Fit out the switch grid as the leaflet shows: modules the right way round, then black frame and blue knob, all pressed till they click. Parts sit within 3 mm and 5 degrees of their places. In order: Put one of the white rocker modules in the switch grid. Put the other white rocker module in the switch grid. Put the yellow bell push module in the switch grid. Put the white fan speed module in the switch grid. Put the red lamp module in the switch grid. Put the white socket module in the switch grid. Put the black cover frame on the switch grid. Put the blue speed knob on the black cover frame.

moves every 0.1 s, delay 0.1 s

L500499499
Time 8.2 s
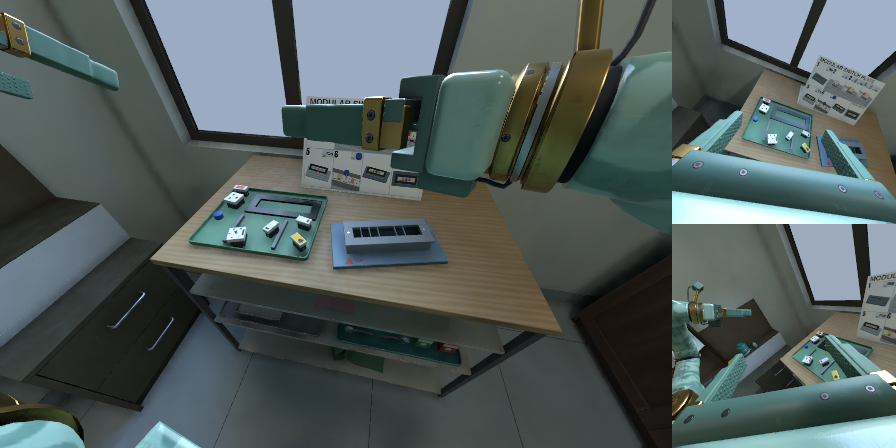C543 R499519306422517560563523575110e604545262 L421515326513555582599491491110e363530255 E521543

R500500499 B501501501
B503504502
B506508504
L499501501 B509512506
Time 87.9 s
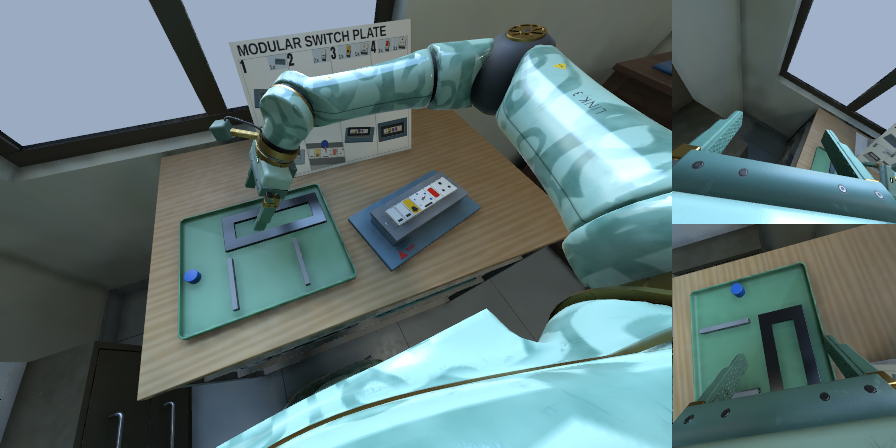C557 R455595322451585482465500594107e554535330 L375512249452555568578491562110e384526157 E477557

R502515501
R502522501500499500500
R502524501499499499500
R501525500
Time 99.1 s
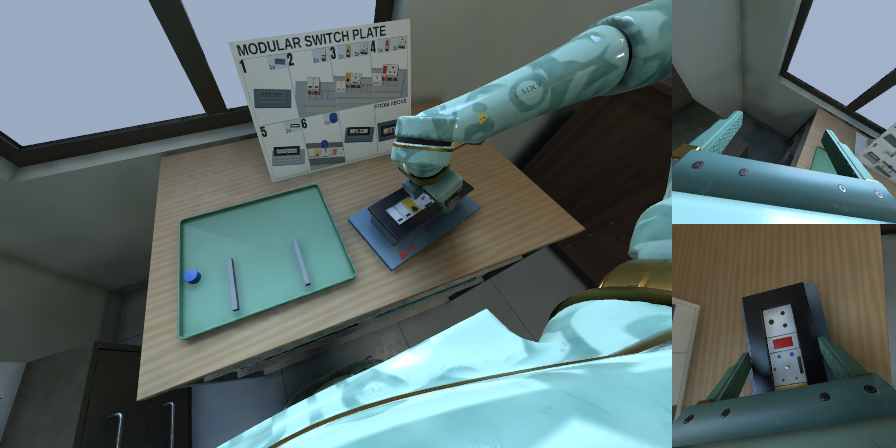C557 R551596332542585532557502418093e593518319 L375511249452555568578491562110e383526157 E477557

R501508500499500500500
R501509500
R500511500
R500500501500500500500
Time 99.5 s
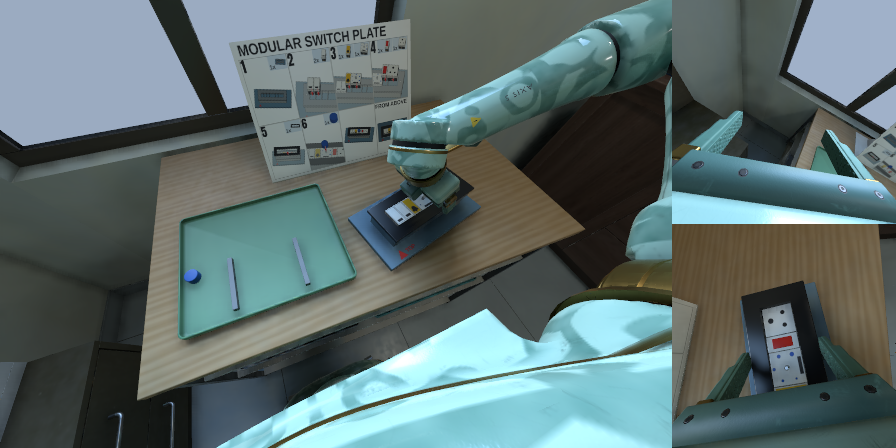C557 R551597332544585531557501418093e592519320 L375511249452555568578491562110e383526158 E477557

R501500501499500501500
hold
R500501500
hold
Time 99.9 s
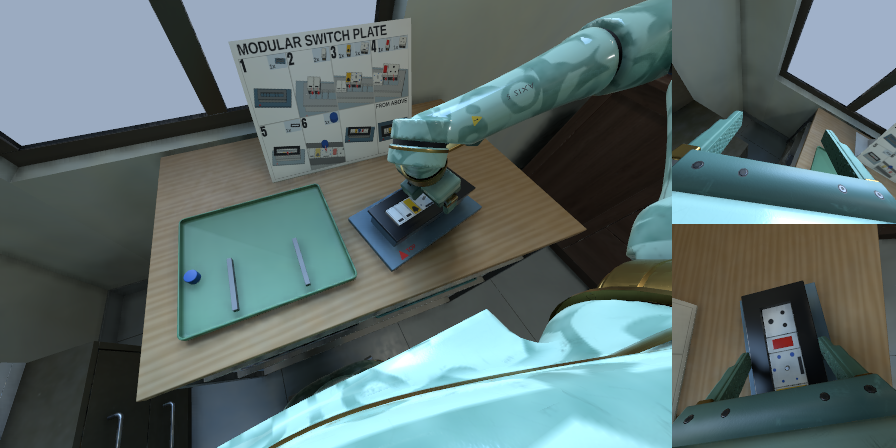C557 R551597332544585530557500418093e592518319 L376511248452555568578491562110e384526157 E477557

hold
R500496499
R501492499
R501490500
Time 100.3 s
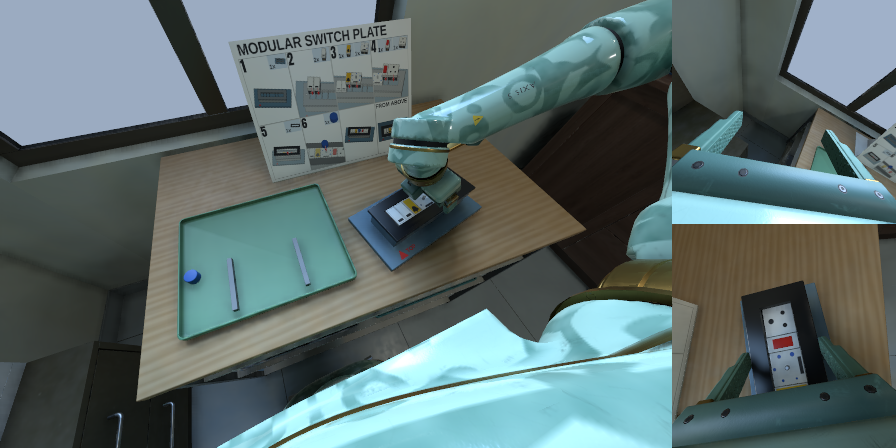C557 R551597332544585531557500418093e592518319 L376511248452555568578491562110e383526157 E477557

R500491500
R500494500
hold
hold
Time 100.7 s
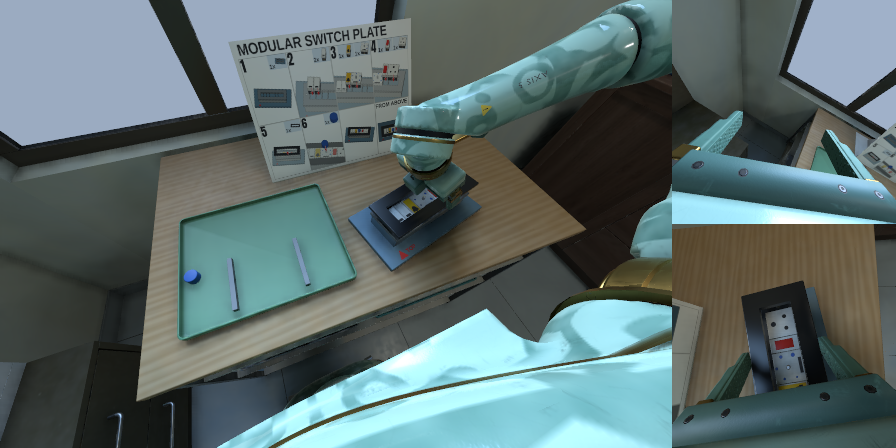C557 R551593332543585531557501418093e593516318 L376511248452555568578491562110e384526157 E477557

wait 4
R500501499501500501500
R500503498502500502500
R501504498503500503500
R501504498503500503500
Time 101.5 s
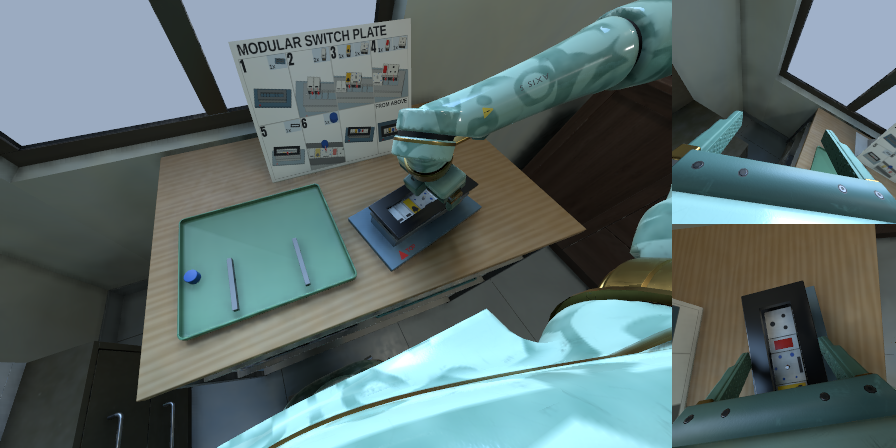C557 R551594332542585532557502418093e594517318 L376511248452555568578491562110e384526157 E477557

R500505498502500503500
R500504500
R500502501
R499501501
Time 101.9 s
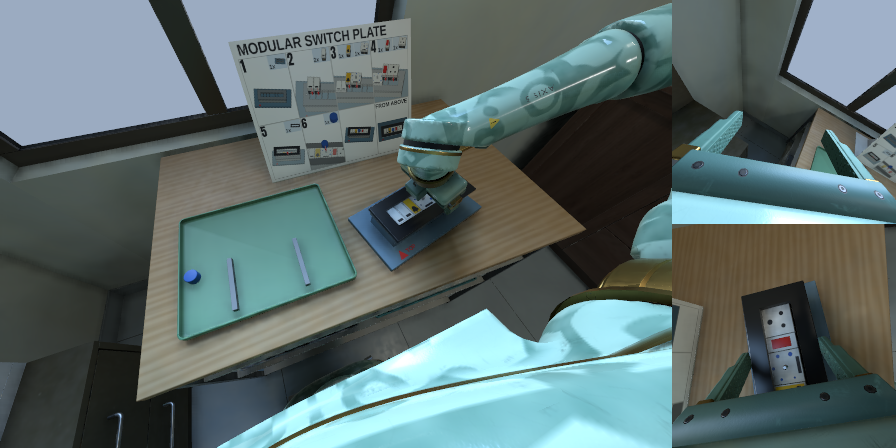C557 R551596331539586534557507418093e596519317 L376511248452555568578491562110e383526157 E477557

R499501501
R499501501499500498500
R500502501497500497500
R500503501497500497500
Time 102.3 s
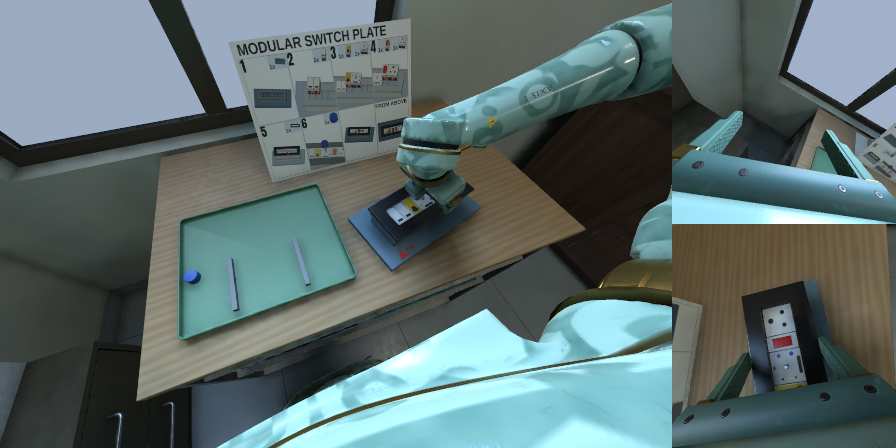C557 R551596332539586533557506418093e595519318 L376511248452555568578491562110e383526157 E477557

R501505500498500497500
R501507500498500498500
R501509500
R501511500
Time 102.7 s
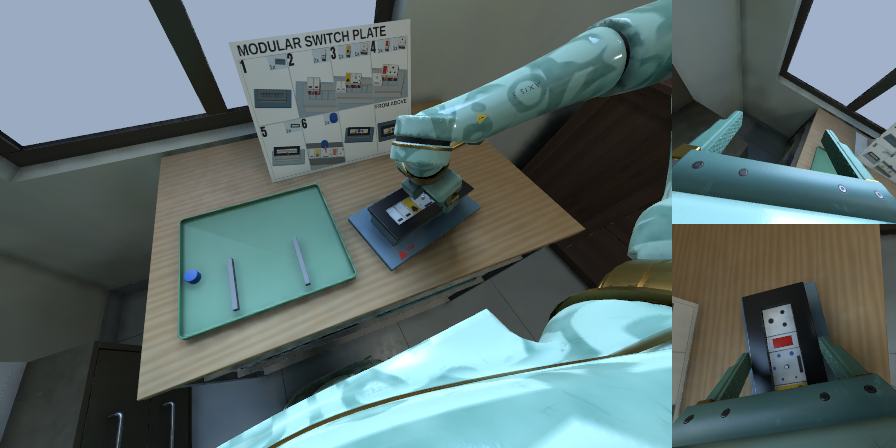C557 R551596332542586530557501418093e593519319 L375511249452555568578491562110e384526158 E477557

R501513500
R501500501499500500500
R501500501
hold
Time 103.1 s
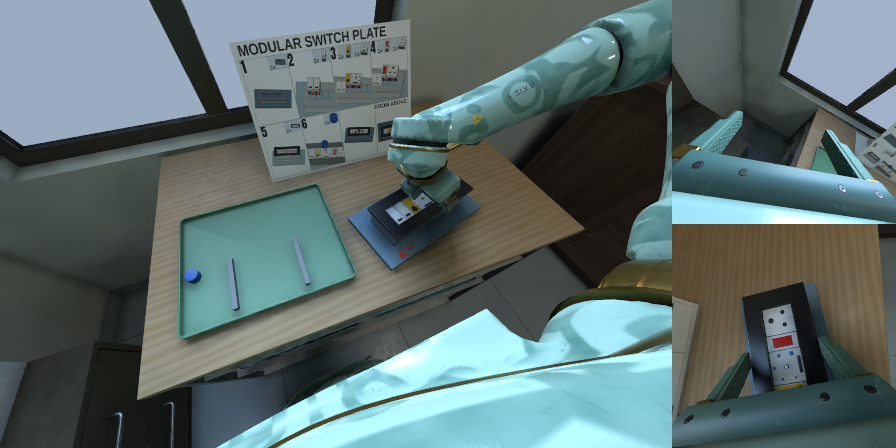C557 R551596332543585530557500418093e592518319 L375512249452555568578491562110e384526157 E477557

hold
hold
hold
R500494499
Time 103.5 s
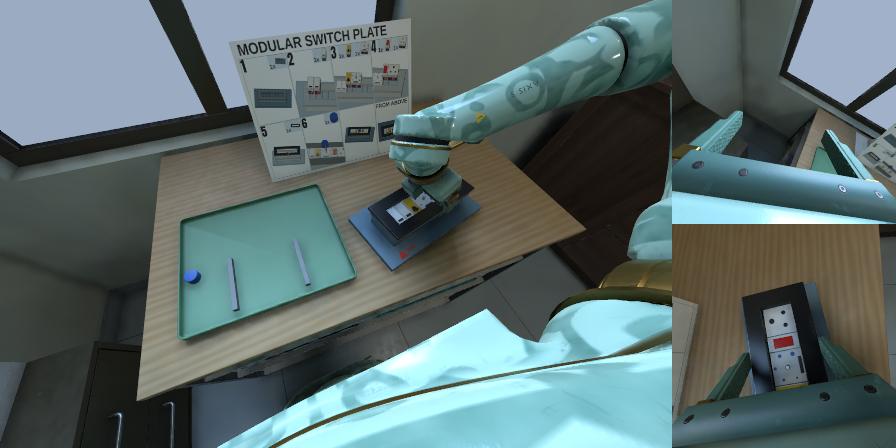C557 R551596332543585530557500418093e593518319 L376511248452555568578491562110e384526157 E477557

R501489499
R500491500
R500496500
hold
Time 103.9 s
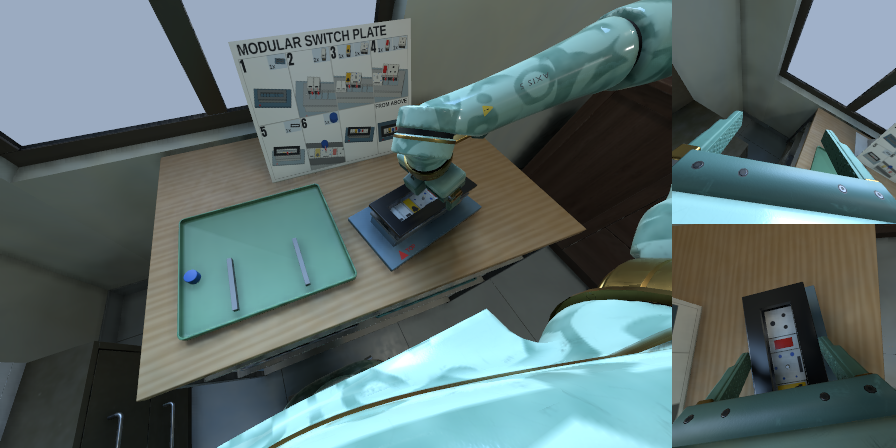C557 R551593332542586530557501418093e594517318 L376511248452555568578491562110e383526157 E477557

hold
hold
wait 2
R501503500
R502506500500501500500
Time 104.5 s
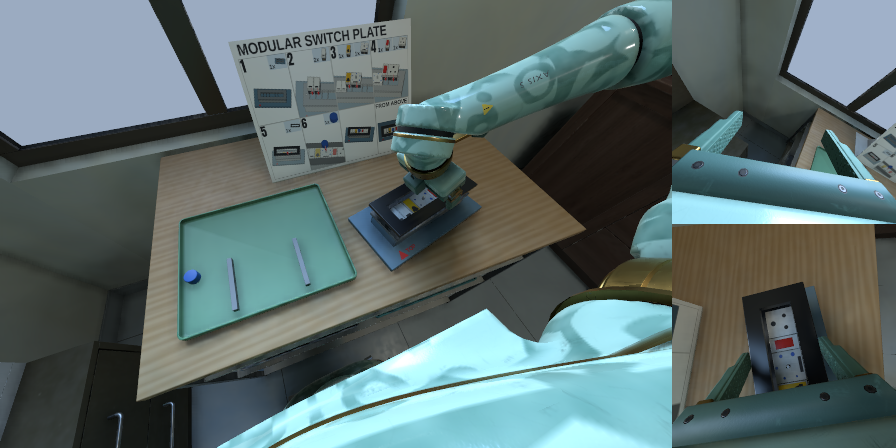C557 R551593332542585530557501418093e594517318 L376511248452555568578491562110e383526157 E477557

R502505500
hold
hold
hold
hold
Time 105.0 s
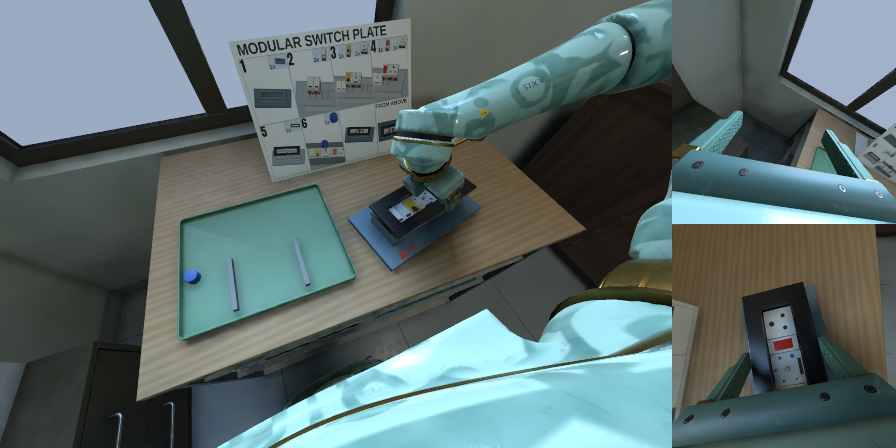C557 R551595332543585530556500417093e594518318 L376511248452555568578491562110e383526157 E477557

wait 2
R501499499502500500500
R501499498504500502500
R501501498505500503500
R501503498504500502500
R500504499502500501500
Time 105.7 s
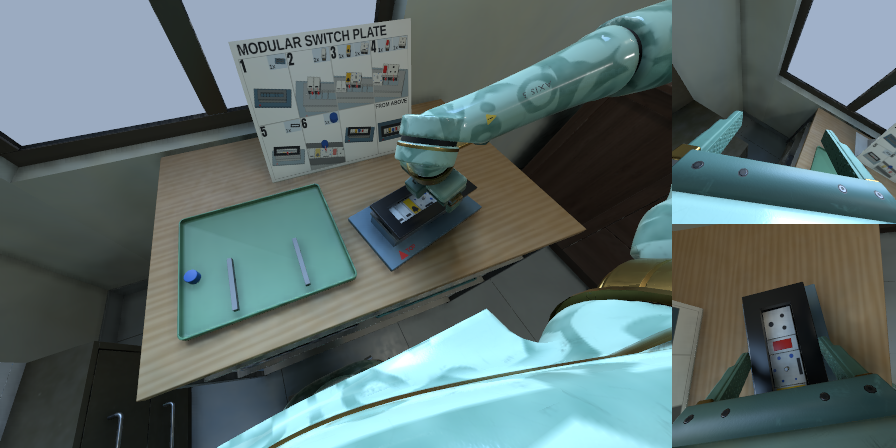C557 R552595332541585533556505418093e595519317 L376511248452555568578491562110e384526157 E477557

hold
R499500501
R499500502499500500500
R499501501498500499500
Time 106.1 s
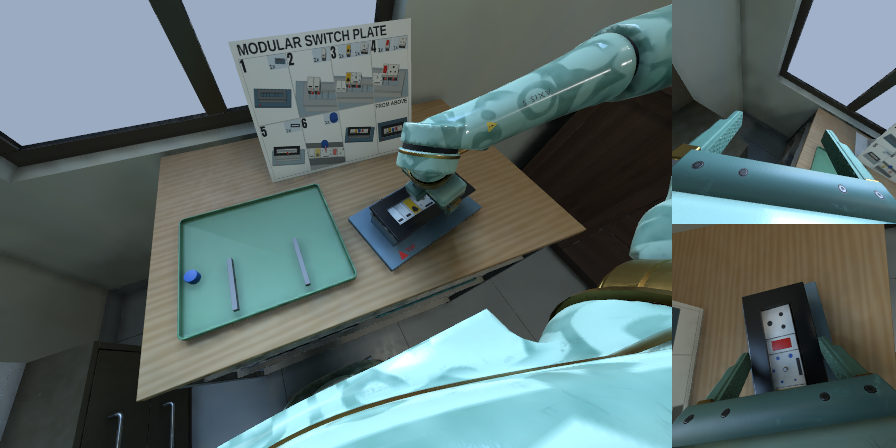C557 R552596332540585535556508418093e595519318 L376511248452555568578491562110e383526157 E477557

R500501500497500498500
R500502499496500497500
R501504499497500498500
R501505499498500499500
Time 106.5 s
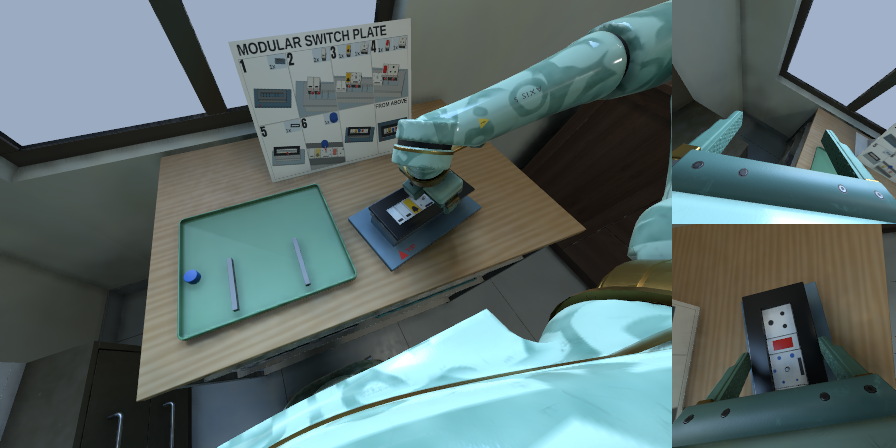C557 R551597332542585531556503417093e593519319 L376511248452555568578491562110e383526157 E477557

R500504500
R500504499
R500504499
R500506499
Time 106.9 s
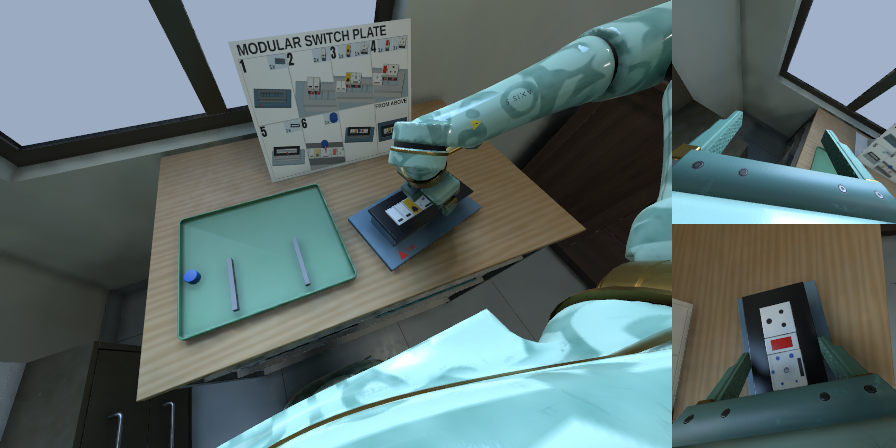C557 R551599332543585530556500417093e593520319 L375511248452555568578491562110e383526157 E477557

R500508499
R501510499
R500499500
hold
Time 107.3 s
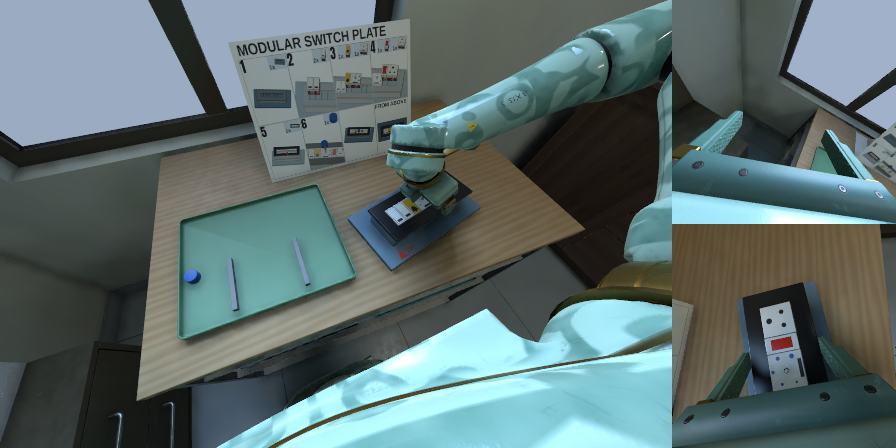C557 R551599333544584531556500417093e592520320 L375511249452555568578491562110e383526157 E477557

hold
hold
hold
hold
